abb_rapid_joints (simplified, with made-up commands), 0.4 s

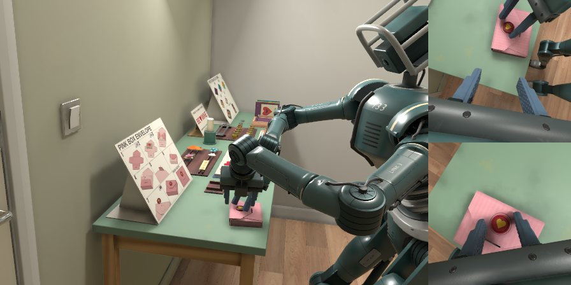R joints 72 26 -90 103 -127 65 44, 482 -2 45, 36 29 -88, 62 -78 0, 46. L joints 66 47 -64 96 -84 78 -47, 487 146 127, 0 -50 -87, -100 1 -1, 60. Torso joints 373. Base. Camera 502 1166 597, 6 -96 -29, -100 -7 4
T_ROB_R: MoveAbsJ [71.8,26.5,-90.2,103.2,-126.7,64.6,43.9], v10, fine, tool0;
T_ROB_R: g_MoveTo 46.3;
T_ROB_L: MoveAbsJ [65.8,46.7,-63.9,95.8,-84.3,78.2,-46.9], v10, fine, tool0;
T_ROB_L: g_MoveTo 60.3;
Set_torso [372.9];
Set_base [0.0,0.0,0.0];

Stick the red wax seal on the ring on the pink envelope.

T_ROB_R: MoveAbsJ [73.9,27.8,-88.7,106.3,-124.5,67.3,44.3], v80, fine, tool0;
T_ROB_R: g_MoveTo 80.1;
